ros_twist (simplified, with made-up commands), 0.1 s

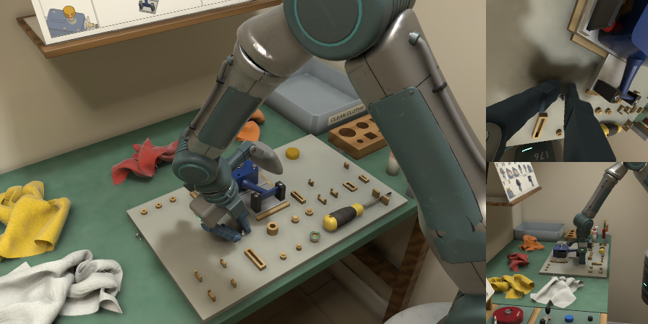R 505 0 26, -1 -38 -92, -3 -92 38, 13. Base. Camera 13 436 695, 59 -53 -60, -66 -75 0

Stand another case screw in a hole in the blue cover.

twist: {linear: {x: 0.000, y: 0.000, z: 0.000}, angular: {x: 0.00, y: 0.00, z: 0.00}}
gripper: {position: 0.008}
cmd_vel: {linear: {x: 0.000, y: 0.000}, angular: {z: 0.00}}
